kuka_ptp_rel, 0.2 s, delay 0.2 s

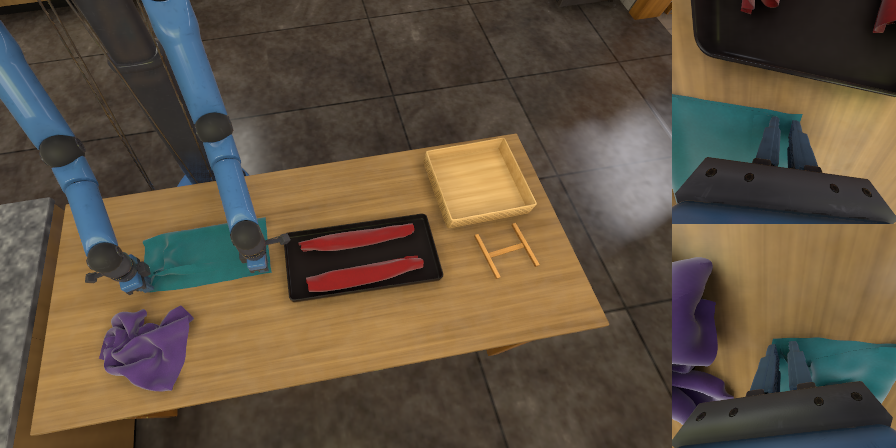R joints -18 31 54 0 -85 -86, 585 -55 19, 0 0 -100, -97 -24 0, 16. L joints 9 28 58 0 -86 -100, 592 295 18, 0 0 -100, 100 -3 0, 16. Torso joints 757. Base. Camera 1034 459 1121, -44 6 -90, 19 98 -2

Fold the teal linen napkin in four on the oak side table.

R: PTP_REL {A1 0.27, A2 1.78, A3 -3.08, A4 -0.03, A5 1.30, A6 1.49}
L: PTP_REL {A1 -0.18, A2 1.66, A3 -2.77, A4 0.00, A5 1.14, A6 0.18}
